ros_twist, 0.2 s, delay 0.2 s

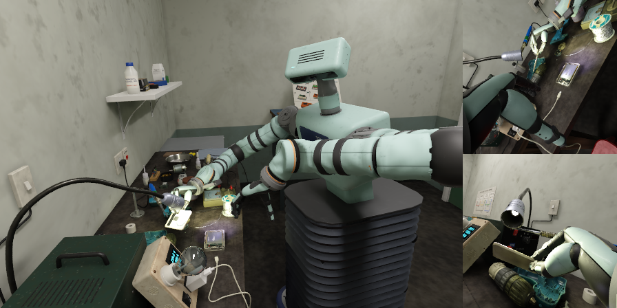R 620 -1 854, 32 75 -58, 79 12 60, 0, tips 12 33 104, 18 42 105, 3 46 104. L 429 201 918, 0 -1 -100, -82 57 0, 81, tips 13 8 104, 18 -86 105, 3 -86 106. Base. Camera 628 804 1303, -22 -92 -32, -97 25 -5

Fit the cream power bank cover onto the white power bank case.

right_twist: {linear: {x: -0.092, y: -0.042, z: 0.071}, angular: {x: -0.32, y: 0.19, z: -0.06}}
right_gripper: {position: 0.000}
right_thumb: {thumb_x: 0.000, thumb_y: 0.000, thumb_z: 0.000}
right_index: {index_x: 0.000, index_y: 0.000, index_z: 0.000}
right_middle: {middle_x: 0.000, middle_y: 0.000, middle_z: 0.000}
left_twist: {linear: {x: 0.000, y: -0.002, z: 0.001}, angular: {x: 0.00, y: 0.00, z: 0.00}}
left_gripper: {position: 0.081}
left_thumb: {thumb_x: 0.000, thumb_y: 0.000, thumb_z: 0.000}
left_index: {index_x: 0.000, index_y: 0.000, index_z: 0.000}
left_middle: {middle_x: 0.000, middle_y: 0.000, middle_z: 0.000}
cmd_vel: {linear: {x: 0.000, y: 0.000}, angular: {z: 0.00}}
